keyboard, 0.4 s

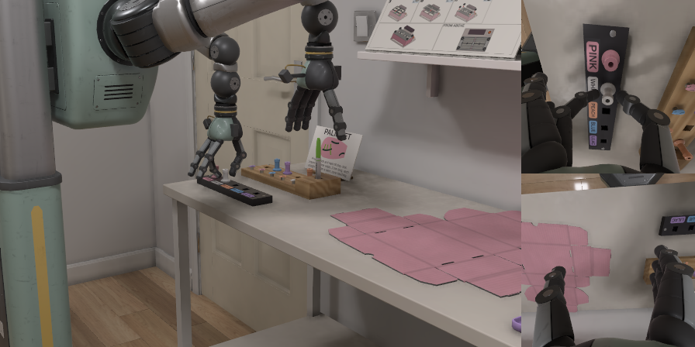R 122 240 1433, 0 100 0, -57 0 82, 126, tips 0 -75 145, 23 74 147, 0 74 147, -23 74 147. L -96 402 1729, -2 100 -1, 83 2 55, 24, tips 0 22 145, 23 -89 139, 0 -20 146, -23 -89 139. Base. Camera 448, 0 23 97, 100 1 0

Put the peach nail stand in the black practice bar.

L> d19 r38 s1 z3 index 0 -7 -5 ring 0 -7 -5
